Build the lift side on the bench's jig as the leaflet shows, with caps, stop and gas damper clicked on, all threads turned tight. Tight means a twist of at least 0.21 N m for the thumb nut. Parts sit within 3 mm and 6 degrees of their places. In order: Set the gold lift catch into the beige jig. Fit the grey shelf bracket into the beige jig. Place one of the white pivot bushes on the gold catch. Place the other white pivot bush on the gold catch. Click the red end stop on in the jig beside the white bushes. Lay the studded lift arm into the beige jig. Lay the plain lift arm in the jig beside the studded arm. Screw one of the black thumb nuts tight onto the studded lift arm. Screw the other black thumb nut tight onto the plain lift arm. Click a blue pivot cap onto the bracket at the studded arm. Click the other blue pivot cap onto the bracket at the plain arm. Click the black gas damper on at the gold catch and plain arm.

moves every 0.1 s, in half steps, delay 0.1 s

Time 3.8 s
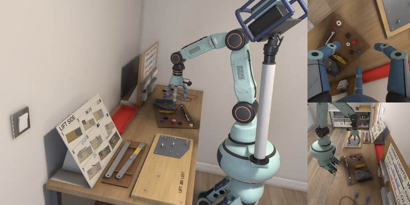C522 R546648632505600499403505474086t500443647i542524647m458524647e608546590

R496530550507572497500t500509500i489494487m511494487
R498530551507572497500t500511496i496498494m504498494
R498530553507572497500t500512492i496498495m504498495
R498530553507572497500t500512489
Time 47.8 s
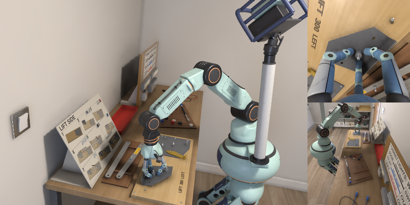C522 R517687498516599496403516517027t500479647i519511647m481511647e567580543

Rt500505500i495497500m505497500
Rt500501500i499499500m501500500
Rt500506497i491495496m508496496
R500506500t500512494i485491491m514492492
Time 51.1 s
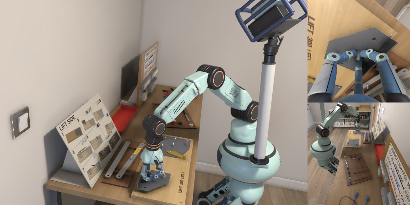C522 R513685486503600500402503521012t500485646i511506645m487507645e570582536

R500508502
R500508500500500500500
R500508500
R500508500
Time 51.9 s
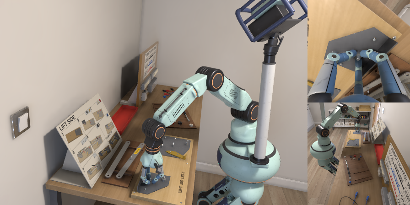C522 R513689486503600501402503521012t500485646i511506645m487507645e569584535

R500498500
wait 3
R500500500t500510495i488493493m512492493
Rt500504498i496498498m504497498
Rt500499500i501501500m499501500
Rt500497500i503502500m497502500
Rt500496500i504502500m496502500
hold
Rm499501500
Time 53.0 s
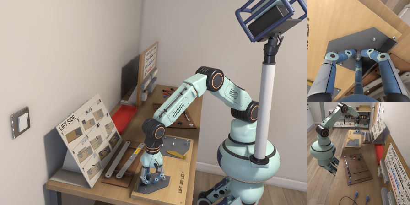C522 R513689486503600501402503521019t500482646i514508645m484509646e569584535

hold
hold
R500492500
R502482502i501501500
R501466504t500499500i502502500m499500500
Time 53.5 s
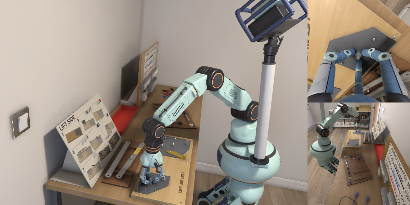C522 R513688486503600501402503521022t500480646i515509645m483510646e569584535

R504456509i503502501m499501501
R511452525t500498501
R518456544t500496501i504502501m496503501
R528466567t500496500
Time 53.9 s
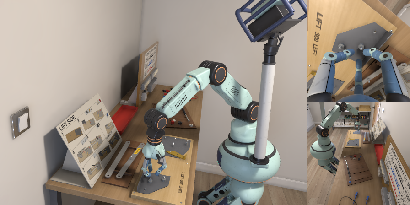C522 R515679490503600501402503521026t500479647i518511646m482511647e572578538

R535478582t500497500i503502500
R541488594
R542496598
R544500598500500500500
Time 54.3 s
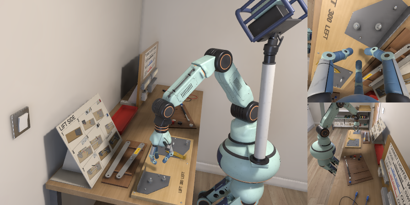C522 R523675508503600500402503521033t500475647i521512646m479513647e579566549

R543500600
R543500600
R541498600502500500500
R541498600
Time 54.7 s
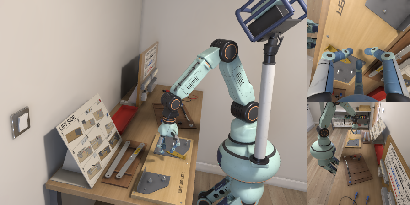C522 R532675530502600500402502521034t500475647i522513646m478513647e587556561

R544500598
R544500598
R543500600
R543500600
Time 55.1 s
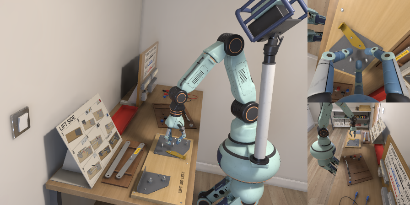C522 R541675552502600500402502521034t500475647i522513646m478513647e596550571

R543500600
R541498600502500500500
R541498602
R543500602
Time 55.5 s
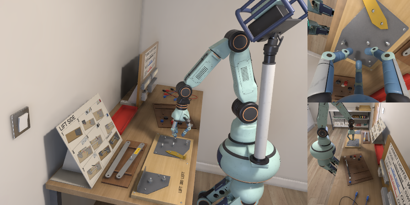C522 R549675571501600500402501521034t500475647i522513646m478513647e605546579

R543500600
R543500600
R541500600502500500500
R541500602
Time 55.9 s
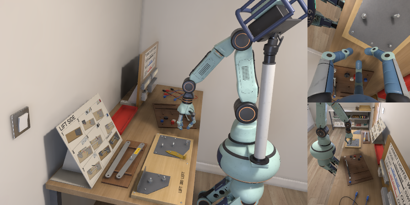C522 R560675595501600499402501521034t500475647i522513646m478513647e611544582

R543500602
R543500602
R541502600
R538508595
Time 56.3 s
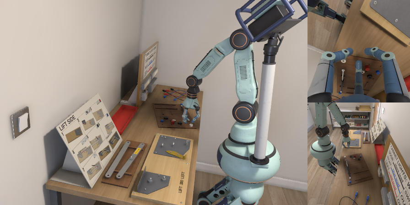C522 R569675617500600499402500521034t500475647i522513646m478513647e613544586

R537516591502500500500
R530530575
R523540560
R513542537
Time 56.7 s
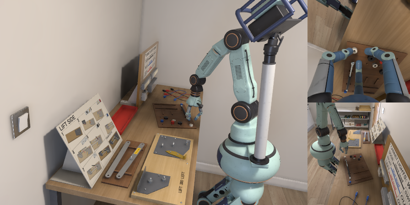C522 R576678633499600499402500521034t500475647i522513646m478513647e609546593

R506538520
R503528507
R500516502
R500508500
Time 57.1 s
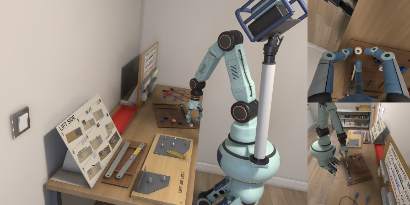C522 R578687638500600500402500521034t500475647i522513646m478513647e604550601

hold
R500500500
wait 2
R500502500
R502504500
R502508500
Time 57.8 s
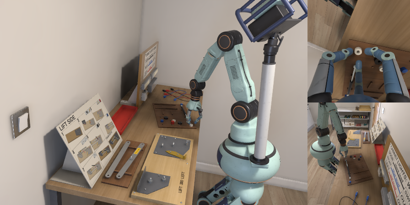C522 R578687638500600500402500521034t500475647i522513646m478513647e603550602

R502510500
R500510500
R500512500
R500512500
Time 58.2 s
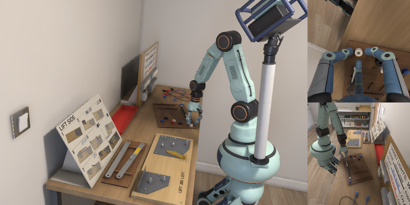C522 R578689638500600500402500521034t500475647i522513646m478513647e602551603

R500510500
R500510500
R500512500
R500512500
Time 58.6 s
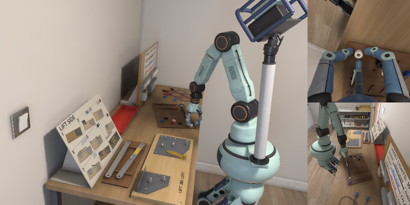C522 R578692638500600500402500521034t500475647i522513646m478513647e601552605

R500500500
hold
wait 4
Rt500503500i499499500m502498500
Rt500509500i493495500m507495500
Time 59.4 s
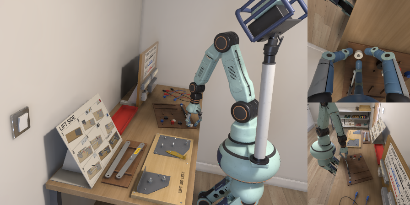C522 R578692638500600500402500521034t500475647i522513646m478513647e600552605

Rt500505498i495497498m506496497
Rt500509496i489494495m512493494
Rt500511495i486492493m514492493
Rt500509497
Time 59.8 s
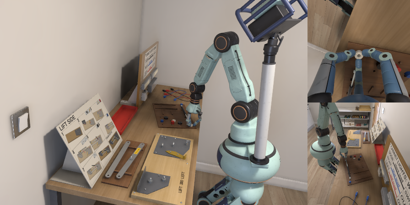C522 R578692638500600500402500521017t500483645i515508644m486508644e600552605

Rm510495496
Ri489494495
hold
hold
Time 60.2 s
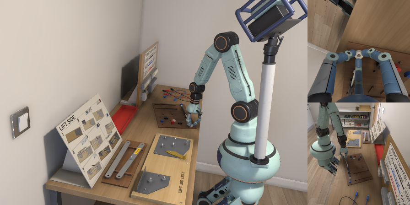C522 R578692638500600500402500521016t500484645i514508645m487507645e600552605

R500492500
R500480498
R500466498
R497454495
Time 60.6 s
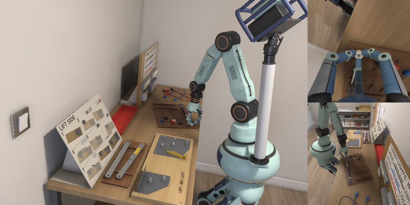C522 R578689638500600500402500521016t500484645i514508645m487507645e602551604

R489448484
R480446469
R467454451
R456466434
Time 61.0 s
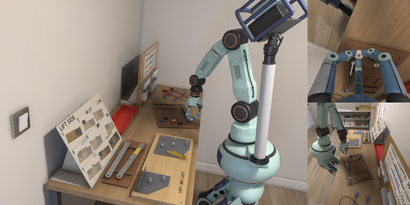C522 R575678633500600501402500521016t500484645i514508645m487507645e608547595

R448482420
R444494411
R441500407
R439500406
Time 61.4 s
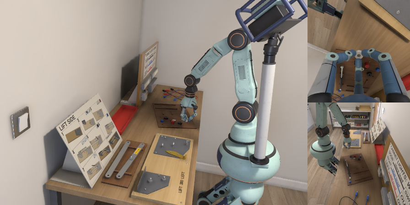C522 R564675616500600501402500521016t500484645i514508645m487507645e611545587

R439500404
R439502404
R439502404
R439502404
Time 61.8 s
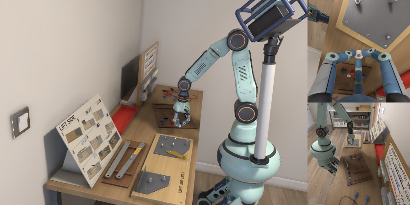C522 R551674595500600501402500521016t500484645i514508645m487507645e607546584

R439502406
R439502406
R441506409i489493494m511496495
R444512413
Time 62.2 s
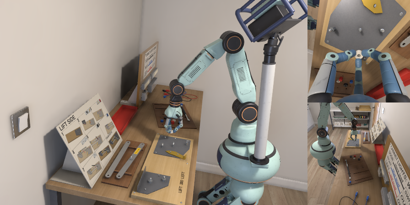C522 R540674578500600501402500521016t500484645i514508645m487507645e599548580

R455522428
R466528446
R478524467
R489516484
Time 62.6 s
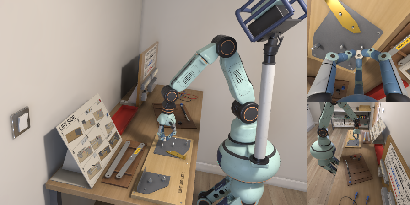C522 R530679561501600501402500521016t500484645i515508645m487507645e589553574

R497508495
hold
R500502500
hold
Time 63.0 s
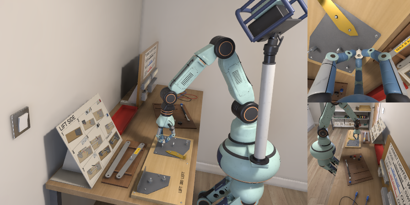C522 R529680560500600500402500521016t500484645i515508645m487507645e587555573

hold
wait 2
R498504500
R496508499
R498510500
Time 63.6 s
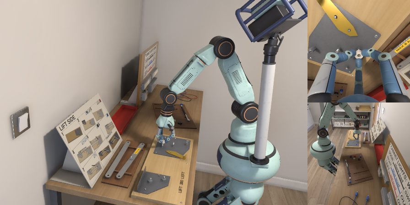C522 R529681560500600500402500521016t500484645i515508645m487507645e586555573

R500510500
R500510500
R500510500
R500512500
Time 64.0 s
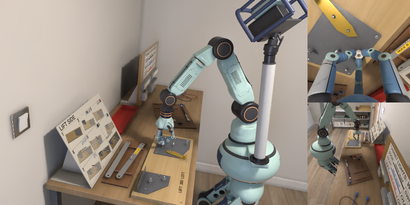C522 R529683560500600500402500521016t500484645i515508645m487507645e585556573

R500512500i488495494m510495495
R498510500
R498510500
R500512498
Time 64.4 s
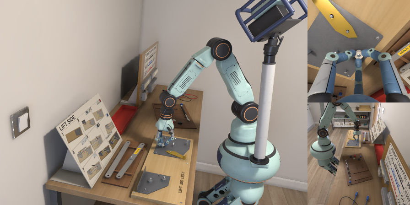C522 R529686560500600500402500521016t500484645i514508645m487507645e583557573

R500512498
R500510500
R498510500
R498512500
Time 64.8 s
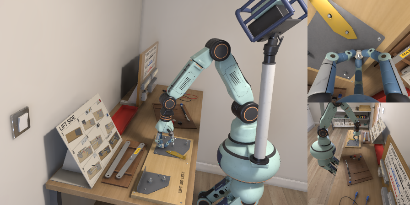C522 R529688560500600500402500521016t500484645i514508645m487507645e582558573

R498508500
Ri490494495
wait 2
Rt500504499i495497498m506498498
Rt500501500i499500500m501500500
Rt500498500i502501500m498501500
R500504498t500496500i503502500m497502500
hold
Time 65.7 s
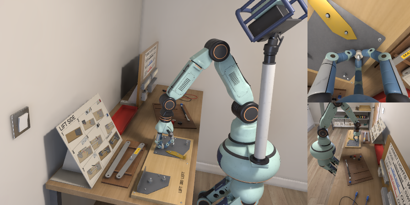C522 R529689560500600500402500521018t500483646i515509645m485507645e581559573

Ri501501500
R500502500m499501500
hold
R500498500t500497501
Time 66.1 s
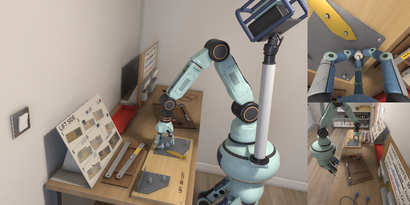C522 R528689560500600500402500521022t500481645i517510645m483508645e581559572

R502490500
R502476502
R501460504t500499500i502501501m498502501
R503452515500502500500t500499500i503501501
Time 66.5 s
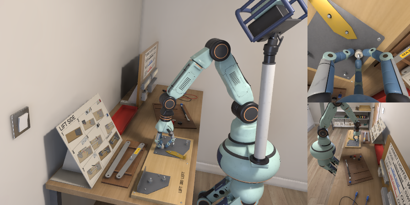C522 R529687560500600500402500521024t500478646i517510645m483509645e583557573

R508452532500504500500m498502501
R514460554500506500500t500497501i503502501m497502501
R520470575500506498500
R523482592500508498500
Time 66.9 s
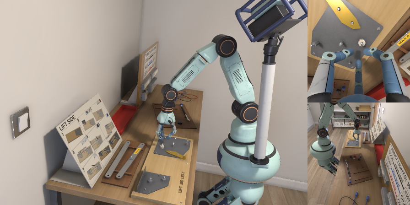C522 R530677567499600500403500524029t500477646i520511646m480511646e591552576

R525492601500508500500i501501500m499501500
R526498605502508500500
R526500605502508498500
R528502607502510498500
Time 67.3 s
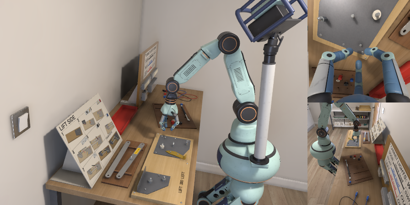C522 R535674588500600499404500529033t500475647i521512646m479512646e596550583

R528502607502510500500
R528500607502508500500
R528500607502508498500
R526500607502510498500
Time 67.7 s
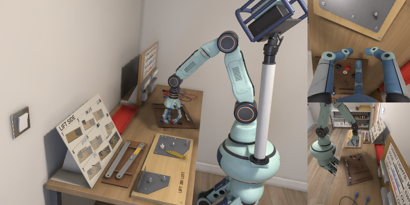C522 R540675608500600499406500535034t500475647i521513646m479512646e598550589

R526502605502510498500
R525506603502508498500
R525514599502508500500
R522526584502506500500
